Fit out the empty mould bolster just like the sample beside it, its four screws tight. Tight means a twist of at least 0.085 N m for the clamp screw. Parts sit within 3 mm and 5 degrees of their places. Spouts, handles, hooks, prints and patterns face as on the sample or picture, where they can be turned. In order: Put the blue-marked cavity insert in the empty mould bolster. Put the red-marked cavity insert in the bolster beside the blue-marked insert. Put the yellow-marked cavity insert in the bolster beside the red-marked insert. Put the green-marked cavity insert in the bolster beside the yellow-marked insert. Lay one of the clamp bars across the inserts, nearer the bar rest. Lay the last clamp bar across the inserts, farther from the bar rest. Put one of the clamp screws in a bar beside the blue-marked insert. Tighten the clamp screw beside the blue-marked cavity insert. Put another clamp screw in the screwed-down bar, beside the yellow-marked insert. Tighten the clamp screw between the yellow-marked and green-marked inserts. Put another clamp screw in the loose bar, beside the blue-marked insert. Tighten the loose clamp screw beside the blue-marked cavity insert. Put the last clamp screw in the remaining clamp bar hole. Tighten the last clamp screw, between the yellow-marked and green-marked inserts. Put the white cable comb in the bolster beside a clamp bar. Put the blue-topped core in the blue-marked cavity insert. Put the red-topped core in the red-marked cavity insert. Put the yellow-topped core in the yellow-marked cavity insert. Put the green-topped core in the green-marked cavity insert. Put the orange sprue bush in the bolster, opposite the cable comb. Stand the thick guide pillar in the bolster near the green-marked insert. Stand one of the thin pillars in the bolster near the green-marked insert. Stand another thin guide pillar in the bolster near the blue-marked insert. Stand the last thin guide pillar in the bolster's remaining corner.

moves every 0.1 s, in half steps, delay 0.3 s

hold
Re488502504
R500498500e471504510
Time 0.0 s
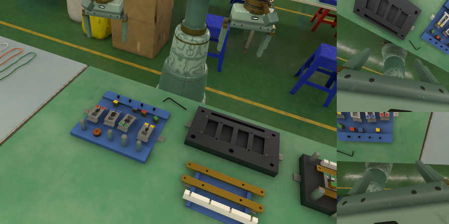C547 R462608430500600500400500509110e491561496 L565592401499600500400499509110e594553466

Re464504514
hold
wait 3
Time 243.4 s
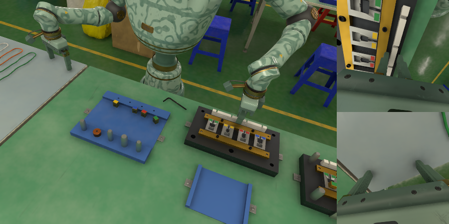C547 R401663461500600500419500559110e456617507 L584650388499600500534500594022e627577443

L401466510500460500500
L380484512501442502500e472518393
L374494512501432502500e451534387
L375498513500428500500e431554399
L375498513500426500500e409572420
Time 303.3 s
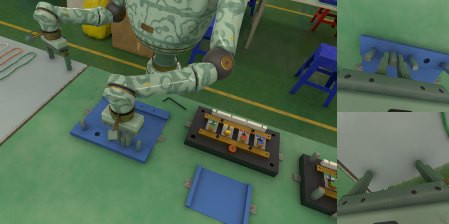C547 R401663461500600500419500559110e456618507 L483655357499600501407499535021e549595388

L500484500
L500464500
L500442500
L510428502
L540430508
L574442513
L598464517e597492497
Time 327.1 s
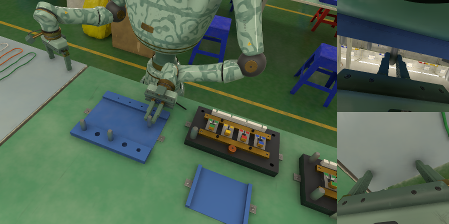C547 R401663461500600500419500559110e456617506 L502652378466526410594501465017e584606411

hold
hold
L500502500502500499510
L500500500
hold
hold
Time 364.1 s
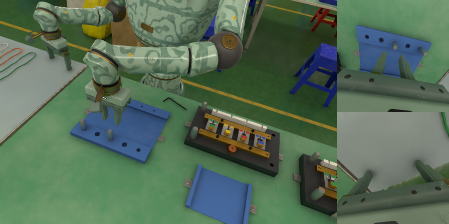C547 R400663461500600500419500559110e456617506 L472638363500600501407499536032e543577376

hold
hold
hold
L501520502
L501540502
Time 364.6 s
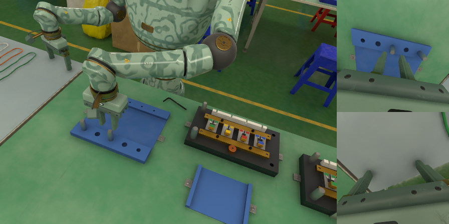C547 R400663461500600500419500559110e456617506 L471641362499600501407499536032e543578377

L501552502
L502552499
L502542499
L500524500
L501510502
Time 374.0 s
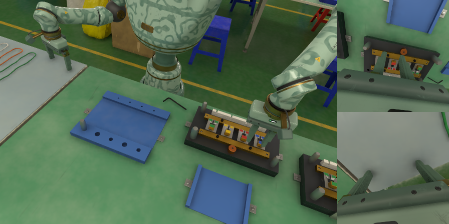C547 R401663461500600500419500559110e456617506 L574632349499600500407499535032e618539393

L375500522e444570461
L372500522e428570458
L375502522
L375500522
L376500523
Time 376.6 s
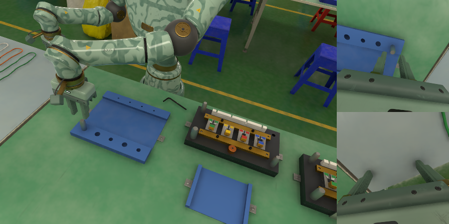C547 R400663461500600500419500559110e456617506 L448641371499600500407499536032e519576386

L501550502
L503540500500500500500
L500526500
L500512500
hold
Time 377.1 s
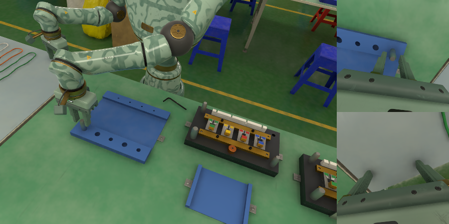C547 R400663461500600500419500559110e456617506 L448652371500600501407499536032e516580391

hold
L502498499500500500468
hold
hold
hold
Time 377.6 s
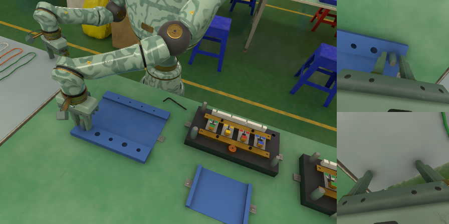C547 R401663461500600500419500559110e456617506 L448655371499600501407499535031e515580392

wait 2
L500484503
L500464503
L502442499
L507428499
L538430502
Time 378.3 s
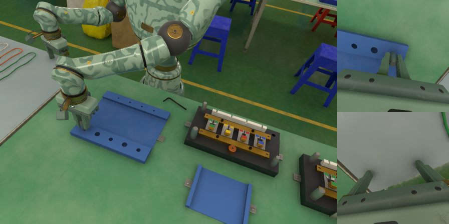C547 R400663461500600500419500559110e456617506 L448652371499600500407499536017e517580390

L574442503
L599464503
L608482504
L608492504
L609498505
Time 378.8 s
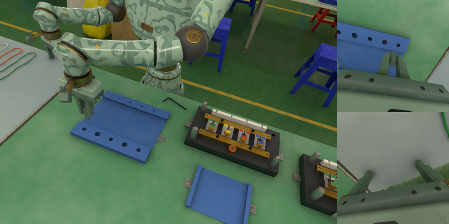C547 R400663461500600500419500559110e456617506 L459636371499600500407499536017e535579379

L609500505
L610500504
L610500504
L610500504
L610500504
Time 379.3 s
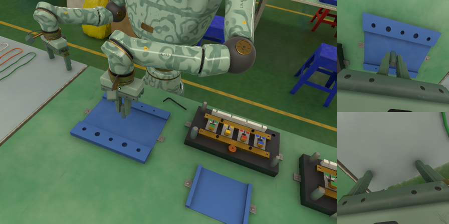C547 R400663461500600500419500559110e456617506 L488635372499600500407499536017e564578375

L610500504
L608500504
L609498502
L608498504
L609498505
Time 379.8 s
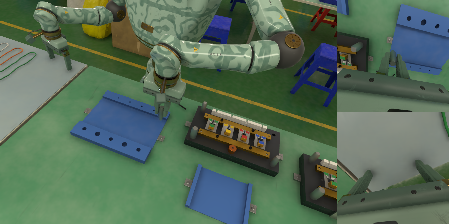C547 R401663461500600500419500559110e456617506 L517635373499600500407499535017e592570379

L609500505
L608498504
L608498504
L608498504
L608498504
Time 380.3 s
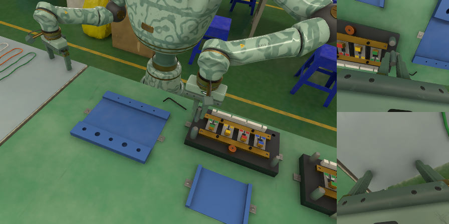C547 R401663461500600500419500559110e456617506 L546635373499600501406499535017e614550389

L608498504
L606498502
L606498502
L606500505
L606504505e508464528
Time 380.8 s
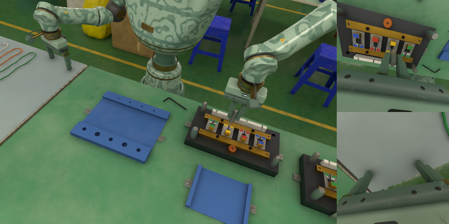C547 R401663461500600500419500559110e456617506 L575635374499600501406499535017e622527399

L605510503
L596520503
L575534502
L551540502
L527536501
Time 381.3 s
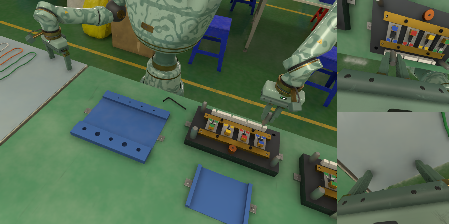C547 R401663461500600500419500559110e456617506 L604637375499600500406499535017e624518405

L511528501
L504514502
hold
hold
hold
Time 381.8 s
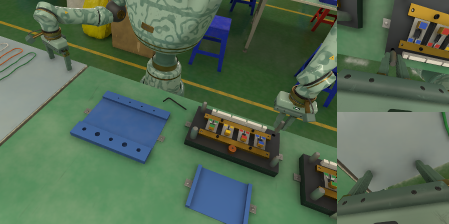C547 R401663461500600500419500559110e456617506 L614646375499600501406499535017e624524402

hold
L499504498
L499508498
L500510500
L501508502
L500508500
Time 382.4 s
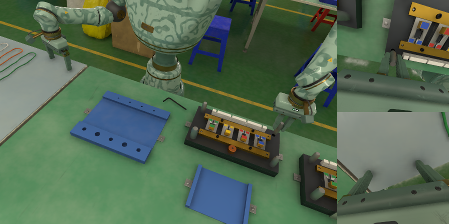C547 R401663461500600500419500559110e456617506 L614647375499600500406499535017e624525402

L500506500
L500508500
L500508500
hold
hold
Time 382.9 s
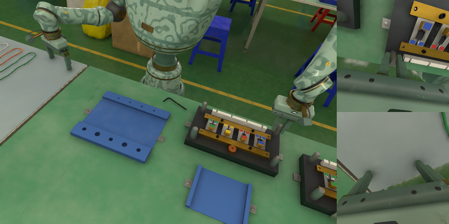C547 R401663461500600500419500559110e456617506 L614649375499600500406499535017e623527401

L500510500
L500516500
L501518502
L501520502
L500524500
L500524500
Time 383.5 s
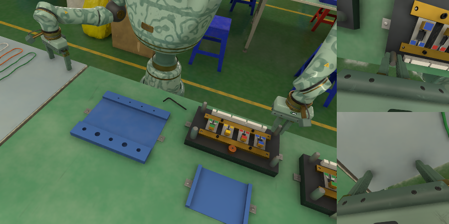C547 R400663461500600500419500559110e456617506 L614651375500600500406499535017e623528400

L500520500
hold
L501510502
L501504502
L500502500
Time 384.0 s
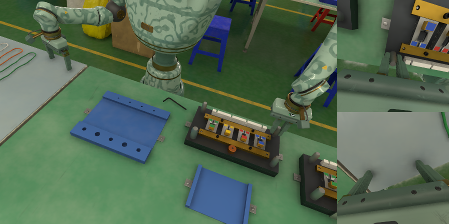C547 R400663461500600500419500559110e456617506 L614652375500600500406500535017e623530400

hold
hold
L500502500500500500525
hold
hold
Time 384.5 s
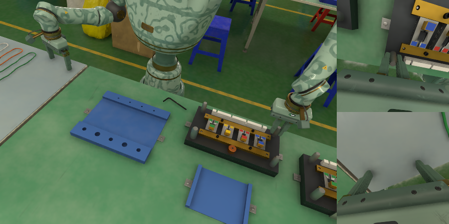C547 R401663461500600500419500559110e456617506 L614652375499600500406499535017e623529400

hold
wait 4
L500492503
L500478503
L500468500
L500462500
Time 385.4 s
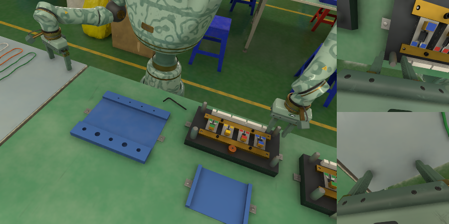C547 R401663461500600500419500559110e456617506 L614652375499600500406499535042e623529400

L500454500
L498444501
L498432501e505448537
L498422501
L500424503
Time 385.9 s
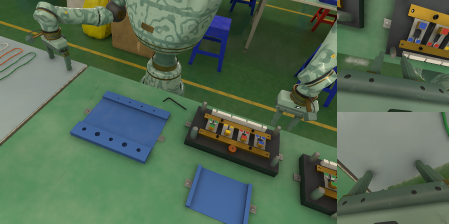C547 R401663461500600500419500559110e456617506 L614640375500600500406499535042e624519404

L498436501
L500452500
L500468500
L500482500
L500492500
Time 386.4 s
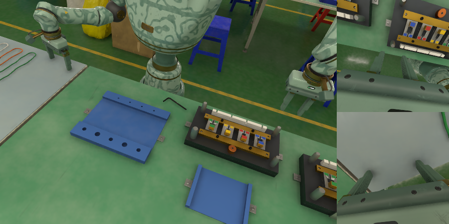C547 R401663461500600500419500559110e456617506 L614622375500600500406500535042e623507414

hold
hold
hold
hold
hold
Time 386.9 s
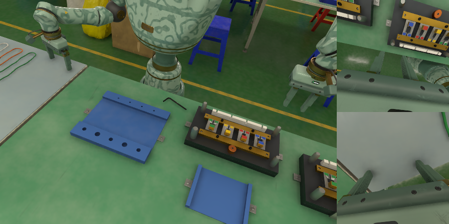C547 R401663461500600500419500559110e456617506 L614620375499600500406499535042e623505416

hold
hold
hold
hold
hold
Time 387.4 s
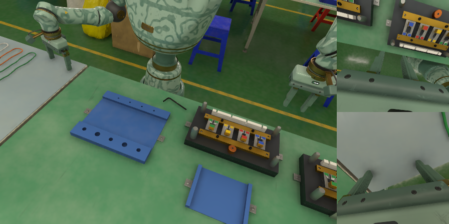C547 R401663461500600500419500559110e456617506 L614620375499600500406499535042e623505416

done
